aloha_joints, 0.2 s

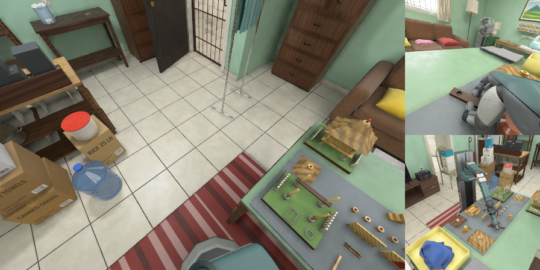R joints 9 80 46 8 42, 858 -91 5, 31 36 -88, 76 -66 0, 6, tips 18 32 106, 18 63 107, 6 44 67. Torso joints 655. Base. Head 72 54. Camera -37 242 803, 18 55 -81, 95 -32 0
[0.156, 1.404, 0.807, 0.143, 0.726, 0.07, 0.018, 0.032, 0.106, 0.018, 0.063, 0.107, 0.006, 0.044, 0.067, 0.655, 0.000, 0.000, 0.000, 1.248, 0.949]

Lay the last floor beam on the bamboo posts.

[0.156, 1.405, 0.805, 0.144, 0.726, 0.00, 0.019, 0.044, 0.100, 0.020, 0.051, 0.102, 0.006, 0.044, 0.064, 0.655, 0.000, 0.000, 0.000, 1.247, 0.949]
